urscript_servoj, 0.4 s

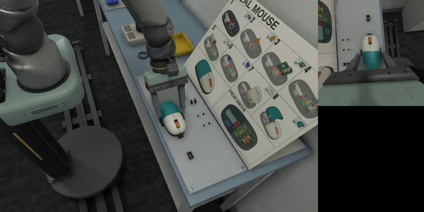R joints 47 24 22 132 -73 35 -51, 366 -272 40, -1 -46 -89, -100 2 0, 66. Torso joints 487. Camera 188 -604 558, 23 55 -80, 92 -38 1
servoj([0.8239, 0.4248, 0.3894, 2.3070, -1.2791, 0.6100, -0.8854])
rq_move(101)
set_torso([0.487])

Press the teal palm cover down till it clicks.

servoj([0.8339, 0.3769, 0.4138, 2.3103, -1.2040, 0.6230, -0.9520])
rq_move(194)
